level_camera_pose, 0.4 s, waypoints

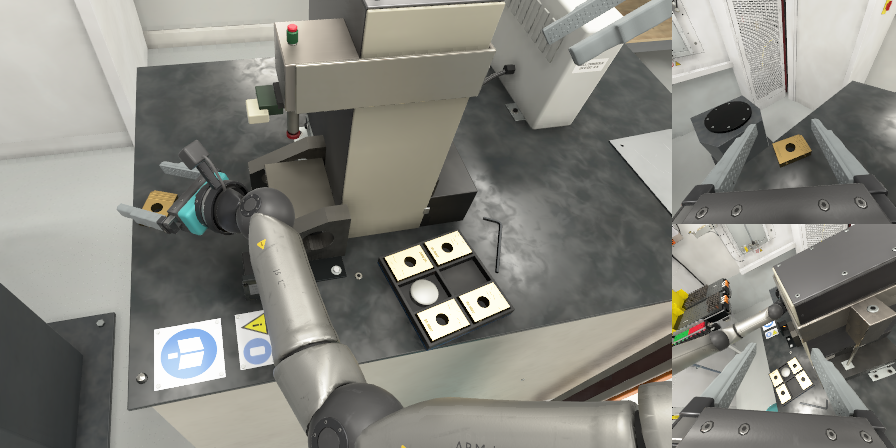R 248 253 407, -77 62 -14, 13 37 92, 80. L -236 541 424, -81 38 45, 48 -4 88, 80. Camera 623, 6 82 57, 100 -7 0
R562563352423562486513537592080 L441635356419538545548496588080

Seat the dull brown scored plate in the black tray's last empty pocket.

L441642359422550537543500590080
